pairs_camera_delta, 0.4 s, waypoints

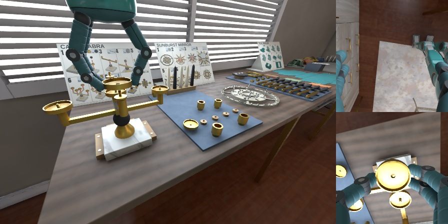R -92 -60 229, -1 87 48, -95 15 -29, 43, tips 0 -30 145, 12 30 146, -12 30 147. L -452 25 -282, 0 87 50, 83 -28 48, 126, tips 0 75 145, 12 -74 147, -12 -74 147. Base. Head -34 30. Camera 277, 0 -87 -50

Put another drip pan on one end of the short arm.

R: position x=+0 y=+15 z=+8 rotation rx=-0.2 ry=+0.0 rz=+0.0 grip=-15 thumb thumb_x=+0 thumb_y=+20 thumb_z=-6 index index_x=+0 index_y=-18 index_z=-5 middle middle_x=+0 middle_y=-18 middle_z=-4 | base forward=+0 left=+0 turn_left=+0.0
